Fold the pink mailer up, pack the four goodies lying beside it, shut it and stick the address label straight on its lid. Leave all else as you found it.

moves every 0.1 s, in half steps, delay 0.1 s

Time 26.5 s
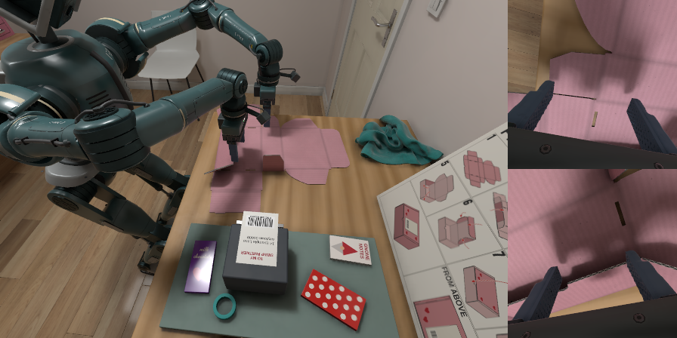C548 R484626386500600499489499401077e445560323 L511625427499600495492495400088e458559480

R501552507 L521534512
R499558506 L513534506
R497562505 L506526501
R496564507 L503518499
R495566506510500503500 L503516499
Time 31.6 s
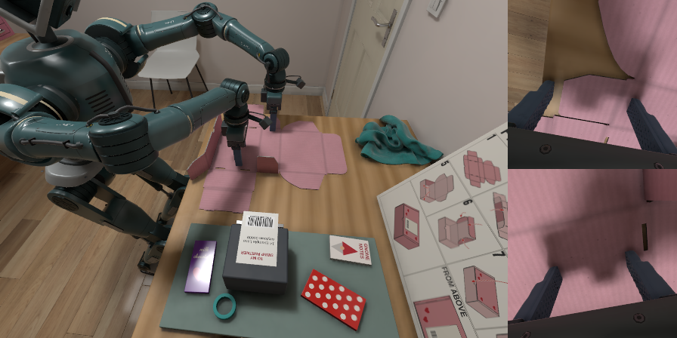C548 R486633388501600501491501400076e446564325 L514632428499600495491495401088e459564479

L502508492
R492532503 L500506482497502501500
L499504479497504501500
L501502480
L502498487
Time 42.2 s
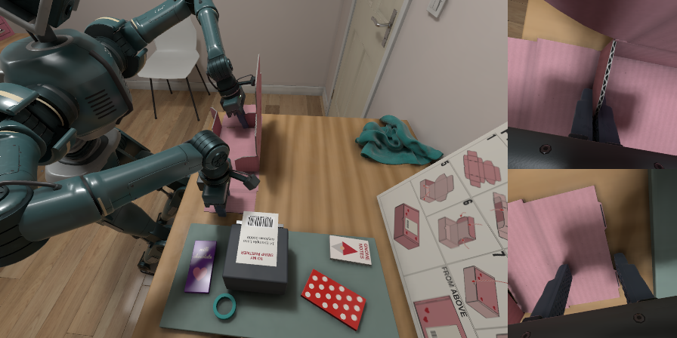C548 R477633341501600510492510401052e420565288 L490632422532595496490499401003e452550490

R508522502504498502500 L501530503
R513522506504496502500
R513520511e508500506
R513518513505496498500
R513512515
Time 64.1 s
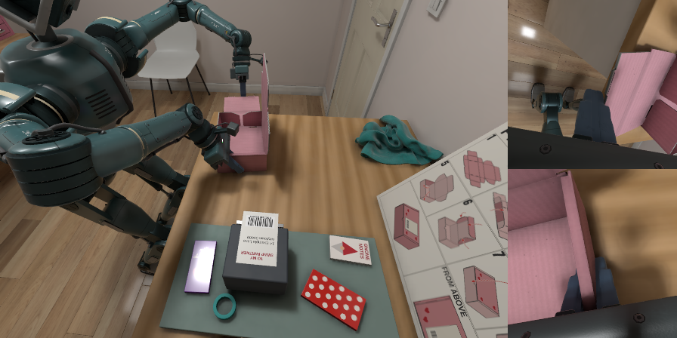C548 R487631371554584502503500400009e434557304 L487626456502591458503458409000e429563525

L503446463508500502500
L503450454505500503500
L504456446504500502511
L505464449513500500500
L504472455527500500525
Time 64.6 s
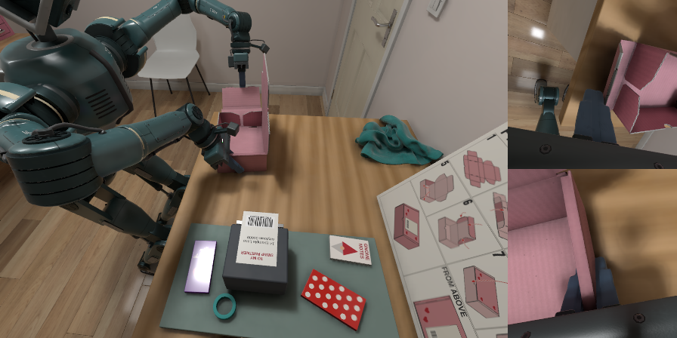C548 R487631371554584502503500400009e434557304 L487611445501593464503464407004e436554516

L503478457531500500500
L504484460530500502521e533450425
L504488460533500501500
L503492457533500501518
L503500457520500501500
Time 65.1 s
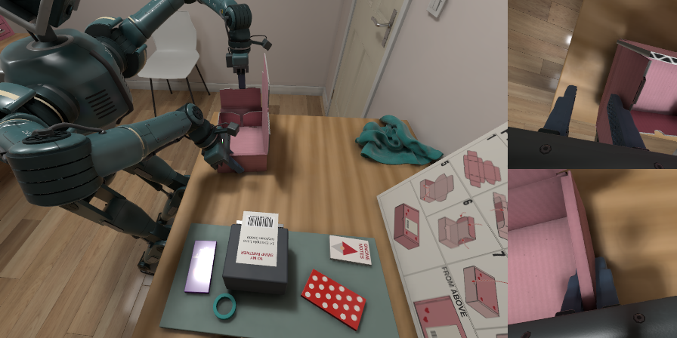C548 R487631371554584502503500400009e434557304 L488605433501600494503494400042e445541495

L504508460
L504508478
L503504490
hold
hold
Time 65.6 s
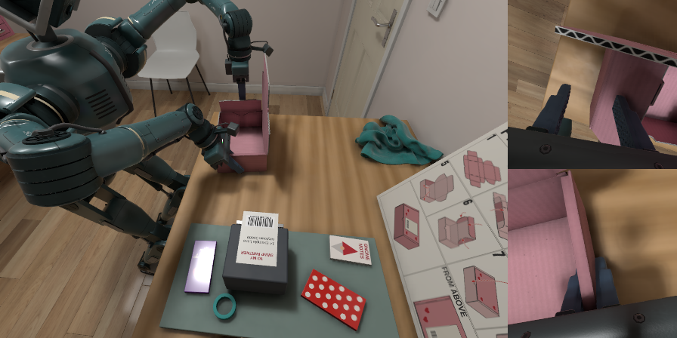C548 R487631371554584502503500400009e434557304 L488606427501600500503500400051e448541489

hold
L506516492482500491513
L510528485467502481500
L509532487465502476500
L508532488471504477506
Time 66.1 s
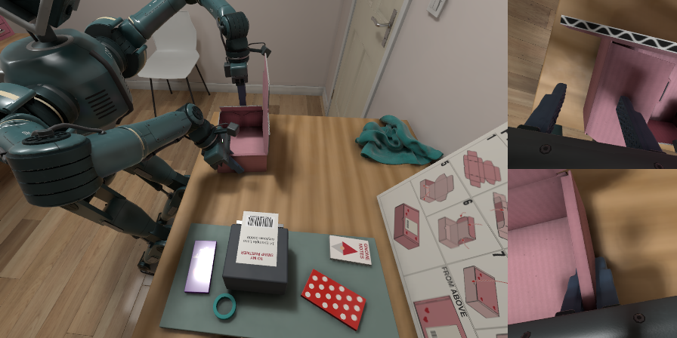C548 R487631371554584501502500400009e434557304 L489610425510598484501484401064e445545499

R504524497 L506532487477504479500e485518539
L505528485478504480495
L504520482484504483500
L504518482490504484488
L504516482496502485500
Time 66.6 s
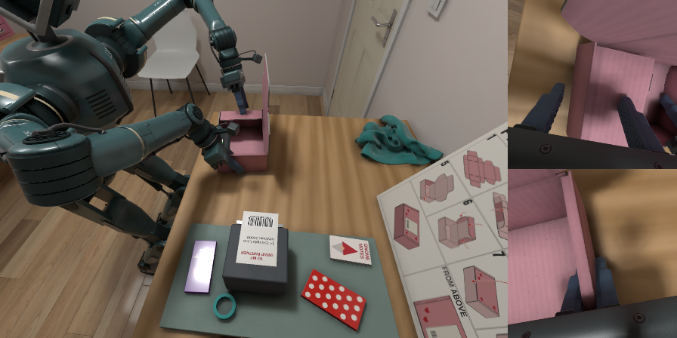C548 R487631371554584502503500400009e434557304 L490616421528589464493465407061e443549506

L503516486500500487492
L504518488507498490500
L504520496517494493500
L504520500522492491500
L504520502522490491497
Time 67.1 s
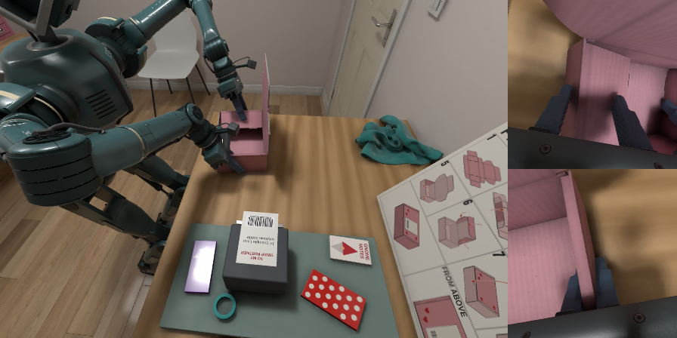C548 R487631371554584502503500400009e434557304 L490620418539587471491472404049e445546499

L504520504523490494500
L505522507523490494493e514480449
L504526509520490487500
L504528511517490484492
L504528511517490484500e519512467
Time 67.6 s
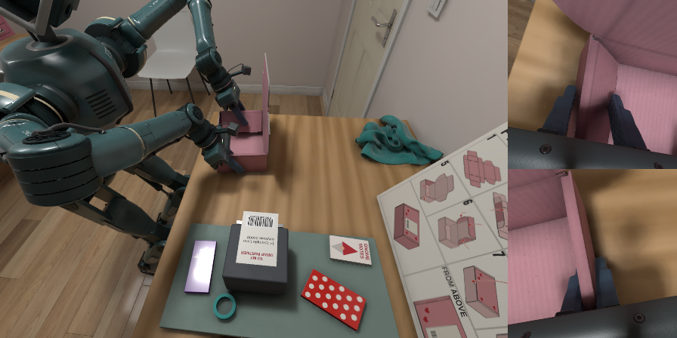C548 R487631371554584502503500400009e434557304 L490625420550586492498491400035e449542487

L503524508516492486493e521524475
L503516508509496491500e513518488
L503512513504498497490e504508502
L502510514
L502508514505498503490
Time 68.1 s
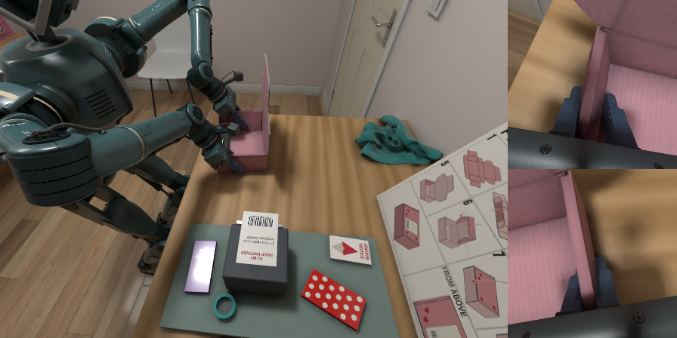C548 R487631371553585502503500400009e434557304 L491627421559581499502497400024e451545486

L503506513507498504490
L504504511505498503490
L503504508505498503491
L504506506505500503493
L504506502504500502494
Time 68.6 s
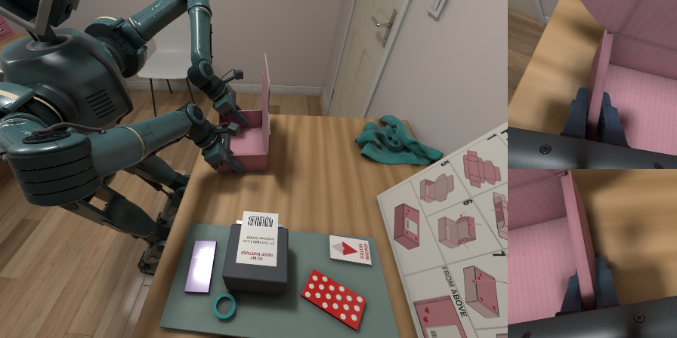C548 R487631371553585502503500400009e434557304 L490627423558581501503499400010e451544486

L504506502502498501495
hold
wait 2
L503516499501500503508
L503526499
L503534499
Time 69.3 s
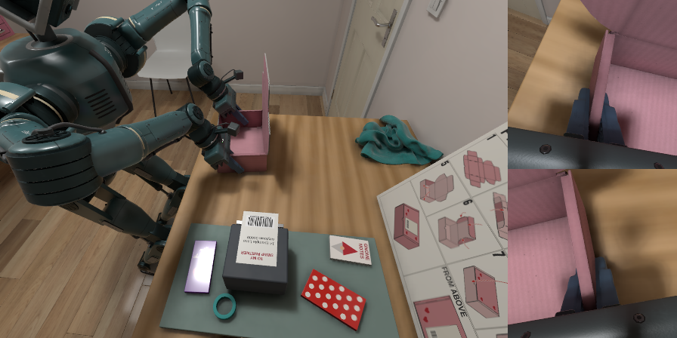C548 R487631371553585502503500400009e434557304 L490628423558581502503500400010e451545485

R504524496 L504532500499498502508
L504532502
L504536500
L504542500
L506546501
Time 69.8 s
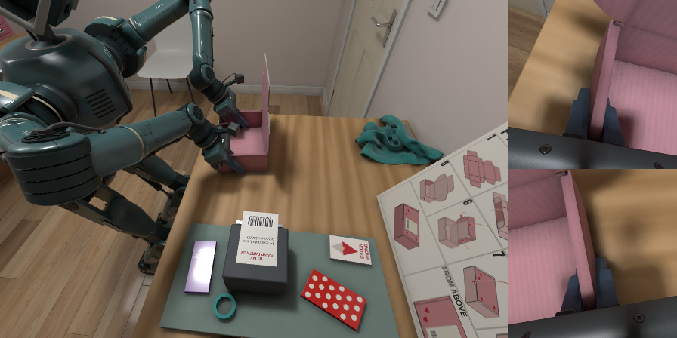C548 R487631371553585502503500400009e434557305 L490630423556583502503500400010e452546485

L506548501500500496500
L506550501e516538495
Le516540495
hold
hold
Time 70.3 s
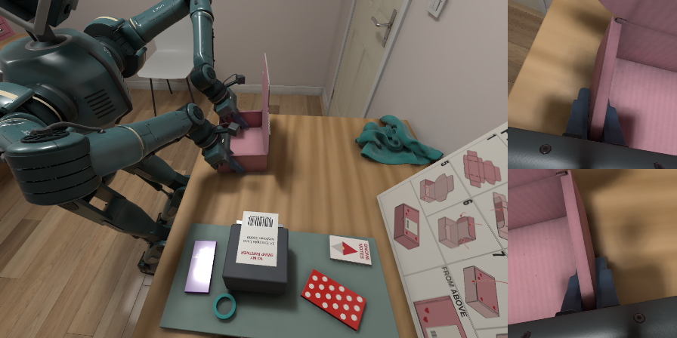C548 R487631371553585502503500400009e434557305 L490631422555584501503499400010e452548486

hold
hold
R516500499500500491517 L508538502502500492490
R524474501500500491520e496484503 L508528502
R519446498507504495500e483474489
R497428496516508504512e468470475 L507526499
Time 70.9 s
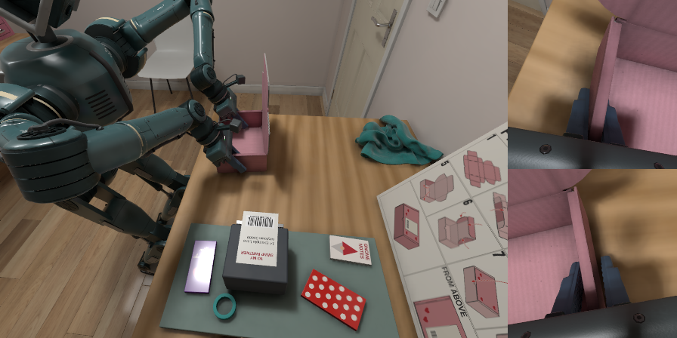C548 R489625371554584503502502400029e433554304 L490631423554584501503500400009e452548486

R489416490521510511500e459470466
R492412489523512516503e461474470
R498424490526524524500e475480483
R504448491527534531503 L508526502
R509456491527538536500
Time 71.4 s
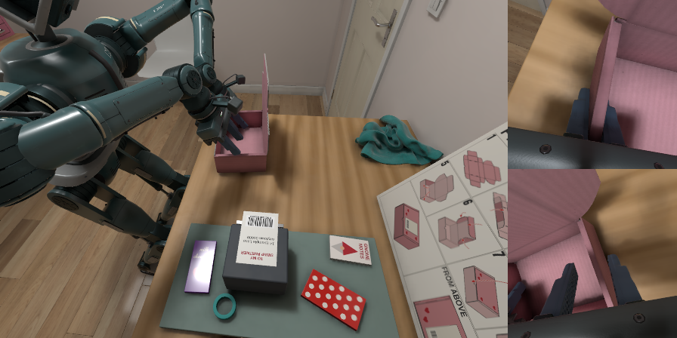C548 R487604369539591514480523405040e425548298 L490631422554584501503500400009e452548486

R513454488527538536503
R513456488525538535500
R513456487525540535503
R513458487525538535500
R515456487527538536503
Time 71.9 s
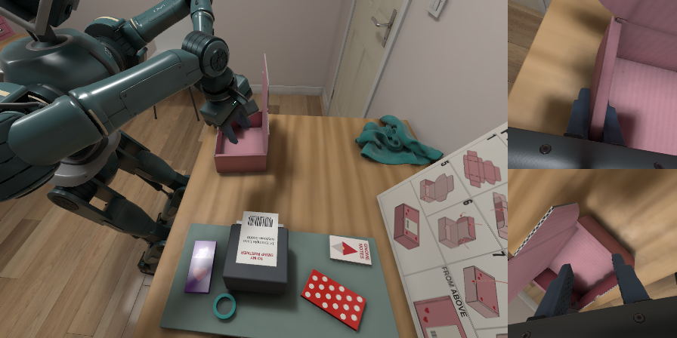C548 R489590365515595527438530427046e427548300 L490631422554584501502500400009e452548486

R518458491525538535500
R521460493525538535500
R529462496527538536500e517498524 L508526502
R535462502528538534504
R541464507527538531500
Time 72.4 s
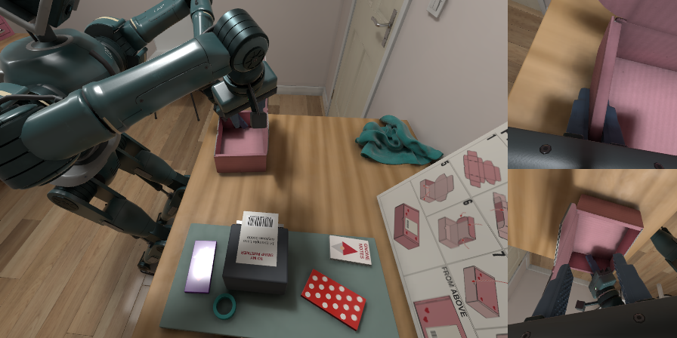C548 R496577364497587549409518463053e432548307 L490631422554584501502500400009e452548486

R548468511529538532500
R550472516529538532500
R546478525528536529496
R534494539517524520500
R522510551507510508483
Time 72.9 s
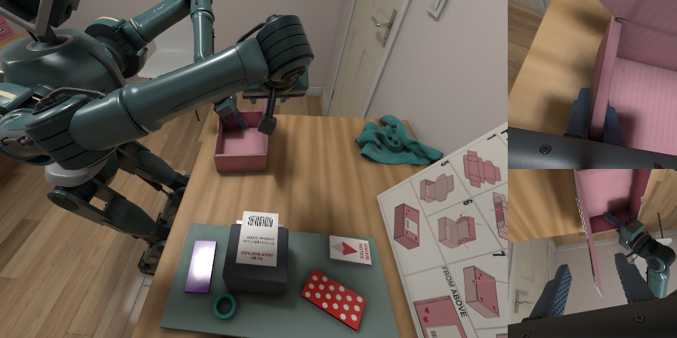C548 R506570370494571570400496496049e440551317 L490631422554584501502500400009e452548487

R511518555
R505518547500500500460
R504514538
R504512529
hold
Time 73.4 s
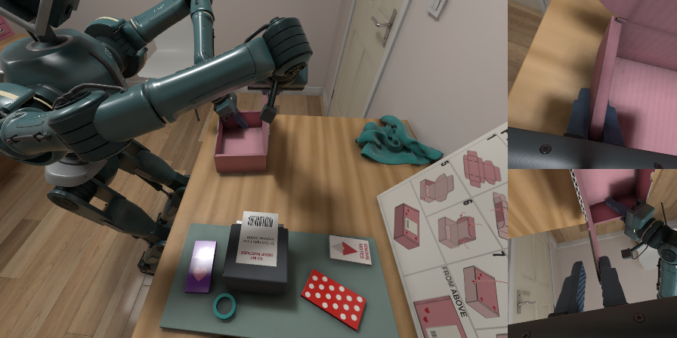C548 R507573383494571570400495497009e442552321 L490631422554584501502500400009e452548487

hold
R504504500
hold
hold
R504504500501500489500
R507504499501500476500
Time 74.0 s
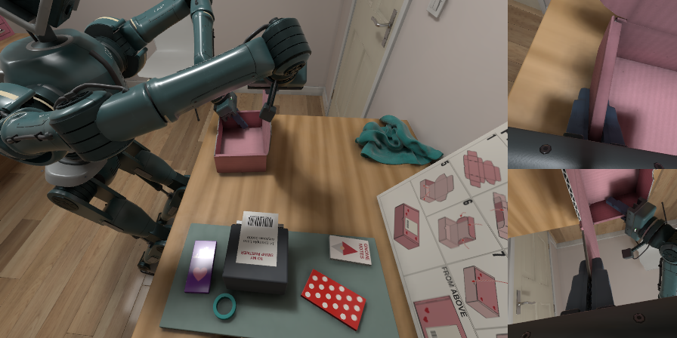C548 R507574383497571571400498497002e441552319 L490631422554584501503500400009e452548486

R512506499502500465500e474492454
R514508498501500453500
R514510498501500445500
R517514497501500440500
R521518497500500437500
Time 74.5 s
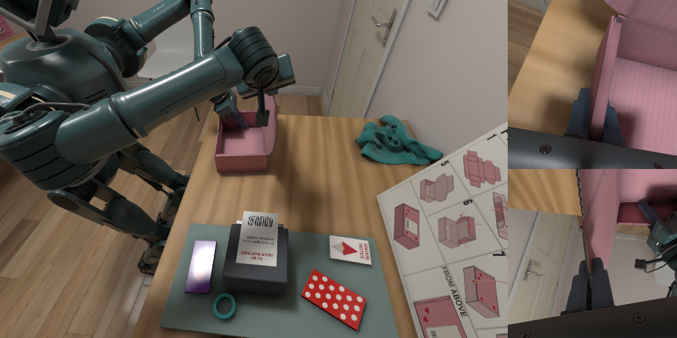C548 R509575383527564572409542497002e432553304 L490631422553584501503500400009e452548486

R521520497500500437500
R520522496501500436500
R520524496500500437500
R521526497499500439500e485526477
R524528496499500439500
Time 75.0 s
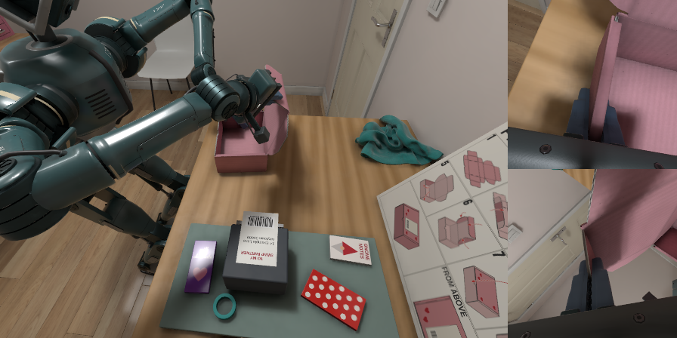C548 R513580384558536573449586499002e425561293 L490631422553585501503500400009e452548486

R524528496500500442500
R521526497500500446500
R520524496498500454500
R517522497498502463514e506536501
R513514496499502479500e504514502
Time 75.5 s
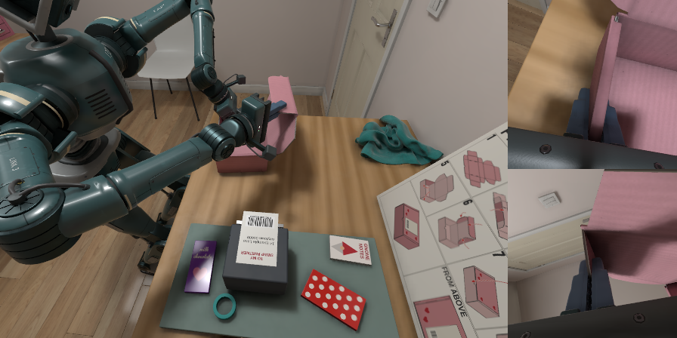C548 R516585384568503573494600501004e426573291 L490631422553585502503500400009e452548486

R509508491498502495531e500500500 L508522502501500489517
R489498477e479496483 L506510501
R471494459498502504523e458494468 L504492502501498489517
R461490449494504513500 L495466502499498497500
R456488454488504523507 L487442503499500506504
